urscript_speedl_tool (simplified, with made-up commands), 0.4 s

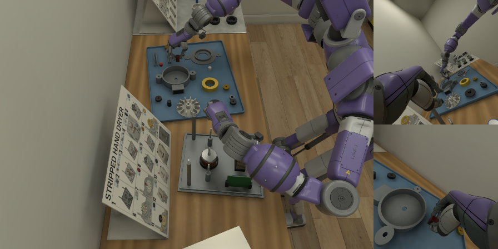R -53 961 1173, -1 100 0, -100 -1 -2, 12, tips 14 35 124, 23 62 125, 6 61 125, -10 42 57. L 81 855 727, -20 82 54, 28 57 -77, 12, tips 15 -33 125, 23 -60 126, 6 -61 125, -10 -40 66. Base. Camera 1027, -1 78 63, 100 1 0

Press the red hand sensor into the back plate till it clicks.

right: speedl(in_tool([0.214, -0.130, -0.052, -0.10, 0.06, 0.05]), a=5)
right: rq_move(255)
right: set_thumb([0.000, 0.000, 0.000])
right: set_index([0.000, 0.000, 0.000])
right: set_middle([0.000, 0.000, 0.000])
right: set_ring([0.000, 0.000, 0.000])
left: speedl(in_tool([0.000, 0.000, 0.000, 0.00, 0.00, 0.00]), a=5)
left: rq_move(222)
left: set_thumb([0.000, 0.000, 0.000])
left: set_index([0.000, 0.000, 0.000])
left: set_middle([0.000, 0.000, 0.000])
left: set_ring([0.000, 0.000, 0.000])
set_base([0.000, 0.000, 0.000])
